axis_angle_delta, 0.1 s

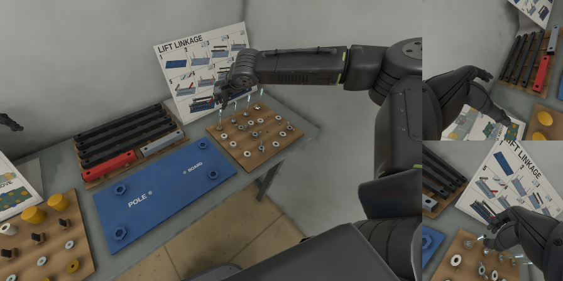R 590 -235 133, 0 0 -100, 100 8 0, 19, tips 13 24 105, 20 55 106, 5 55 105, -8 34 55, -18 33 50. L 528 321 223, -1 0 -100, -94 33 0, 81, tips 13 11 103, 20 -89 104, 5 -89 105, -8 -34 55, -18 -33 50. Base. Head -20 50. Camera 126 -26 540, 60 -22 -77, -34 -94 0

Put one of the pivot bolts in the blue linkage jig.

right position: 0.1 0.1 -0.9; gripper: 1.9; thumb: 0.0 0.0 0.0; index: 0.0 0.0 0.0; middle: 0.0 0.1 0.0; ring: 0.0 0.0 0.0; little: 0.1 0.0 0.0
left position: 0.0 0.0 0.0; thumb: 0.0 0.0 0.0; ring: 0.0 0.0 0.0; little: 0.0 0.0 0.0
